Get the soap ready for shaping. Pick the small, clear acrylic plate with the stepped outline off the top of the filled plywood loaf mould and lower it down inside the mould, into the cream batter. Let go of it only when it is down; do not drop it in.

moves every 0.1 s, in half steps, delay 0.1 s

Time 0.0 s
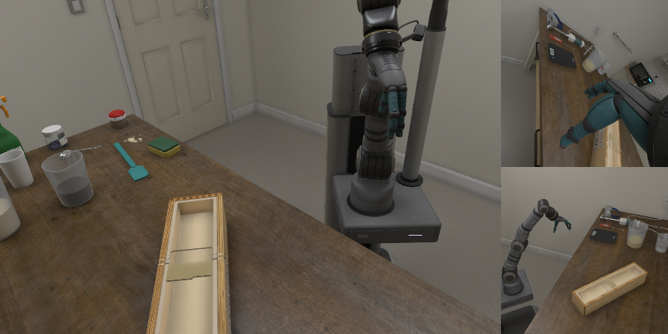C532 R556574401500600500495500400081t513490603i518589604m503590605e572593466

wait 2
Re509488517
Re516478529
R500500500e520468539
R498500498e518466541
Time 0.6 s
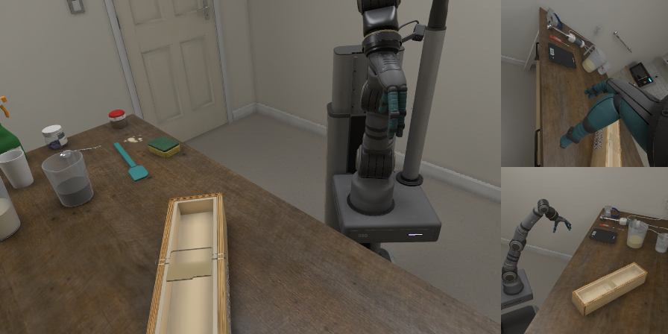C532 R556574401500600500495500400081t513490603i518589604m503590605e573591468

Re518462543
Re516458545
Re514456547
Re512452547
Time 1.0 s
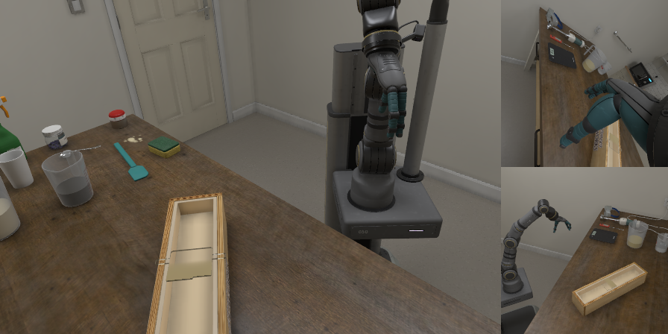C532 R556574401500600500495500400081t513490603i518589604m503590605e576585475

Re510450547
Re508448544
Re506448542
Re506448540
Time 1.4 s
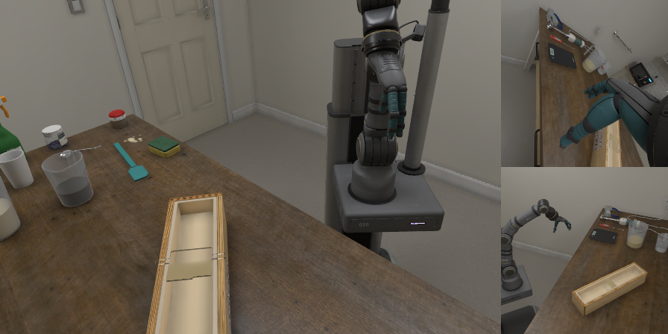C532 R556574401500600500495500400081t513490603i518589604m503590605e578576484

Re504448536
Re504448534
Re504448530
Re503448528
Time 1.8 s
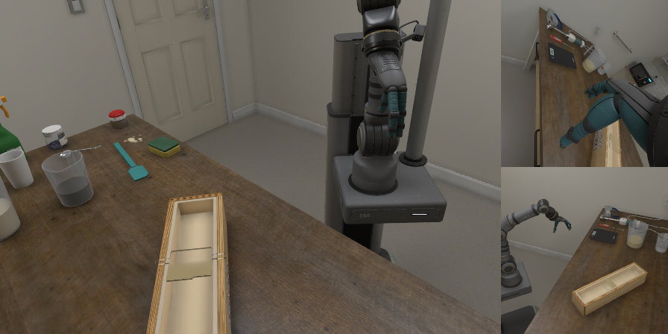C532 R556574401500600500495500400081t513490603i518589604m503590605e579564491

Re503450526
Re503450524
Re503450520
Re503450520
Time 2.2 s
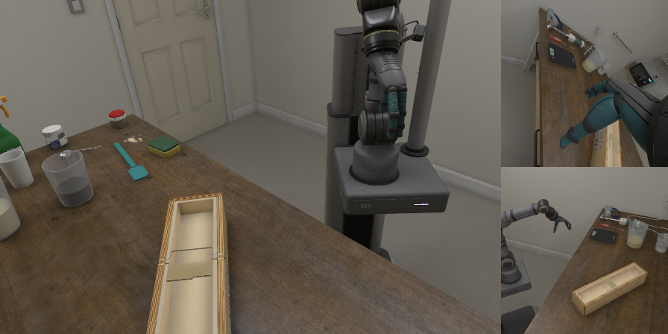C532 R556574401500600500495500400081t513490603i518589604m503590605e580555496

Re501450518
Re501450516
Re501450514
Re501450512
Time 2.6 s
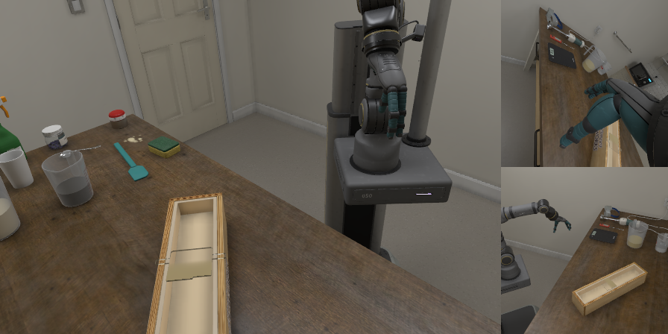C532 R556574401500600500495500400081t513490603i518589604m503590605e580549498

Re501454510
Re500460508
Re500468506
Re500474504
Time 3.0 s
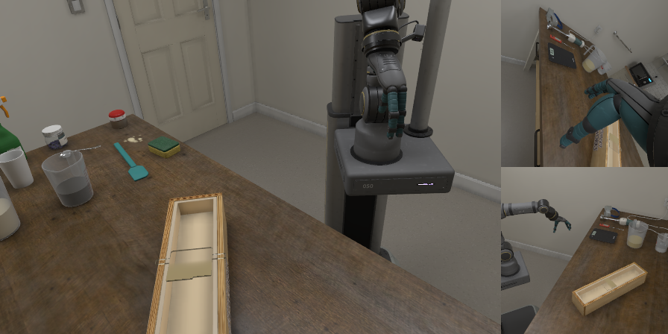C532 R556574401500600500495500400081t513490603i518589604m503590605e580541500

R498498498e500478502
Re500484502
hold
hold
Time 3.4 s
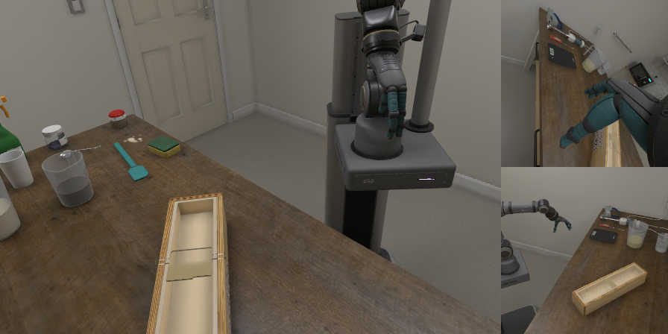C532 R556574401500600500495500400081t513490603i518589604m503590605e580536501

hold
R482500497500510492500t500503501i500497501m500497500
R462502494499522484500t500509501i500491501m500491500
R435506489499538472500t500512501i500489501m500488500
R417508486498548464500t500512500i500488500m500488500
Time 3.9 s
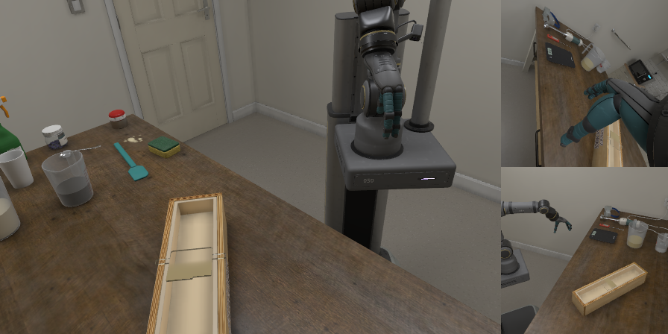C532 R553574401504600500490500401079t513493604i518585605m503586605e580536499

R399510485498558458500t500511500i500490500m500488500
R391512484498564454500t500511500i500489500m500488500
R383516484499568452500t500513500i500489500m500488500
R383518482499570452500t500512500i500489500m500488500
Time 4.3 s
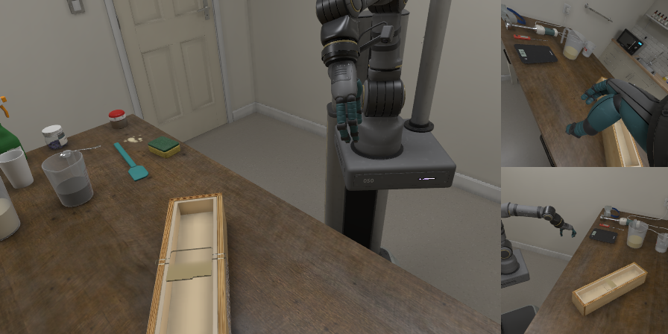C532 R538576398527596494459506409049t513508605i518570606m503570605e578535490

R383520484497570452500t500510500i500495500m500495500
R387520484497568452500t500503500i500494500m500495500
R387522486497568452500t500503500m500496500
R391524486496568454500t500506498i500494498m500496499
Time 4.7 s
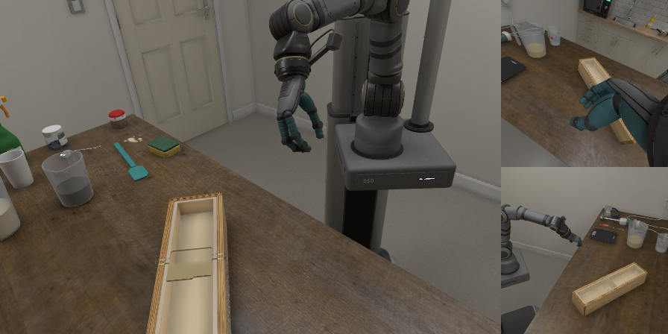C532 R516579395551582474427525437027t513520605i518559606m503559605e570539473

R393528486496570454500t500502500i500498500m500498500
R397530487496570454500
R401532487497570452500
R405534487497570452500
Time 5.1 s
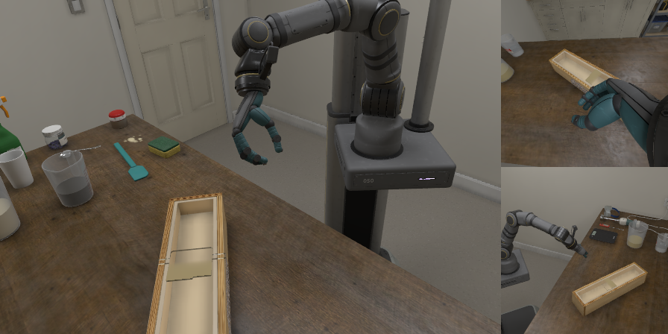C532 R499583392556568453417545466021t513522604i518556605m504556605e563544464

R410536489497570452500
R414540489496570454500
R420542490494570454500
R426544490494570454500
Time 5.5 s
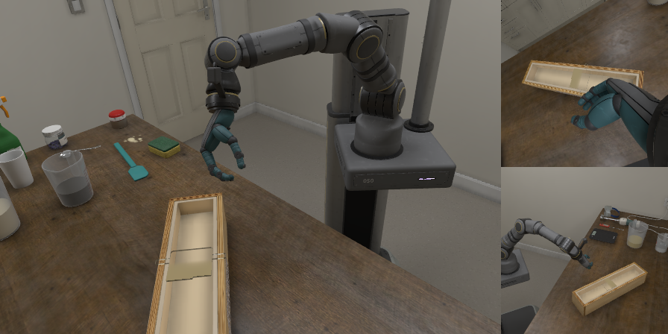C532 R481590389546549426429571502022t513522605i518556606m504556605e550555456

R434546491495570452500
R440548491497570452500
R448552491494570454500
R456554492496570454500
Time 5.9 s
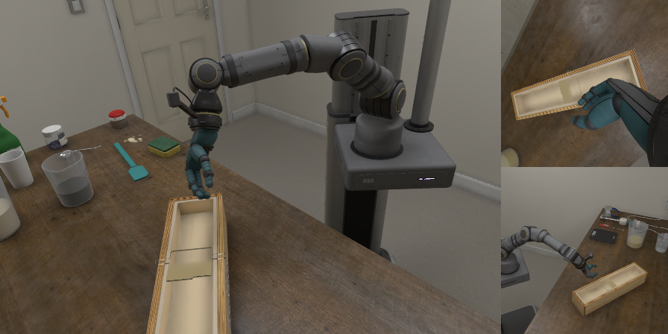C532 R470597387527537411455586522022t513522605i518556606m504556605e544561454

R466552492496564458500
R476548495496556464500
R482538497495544472500
R490530497497534478500
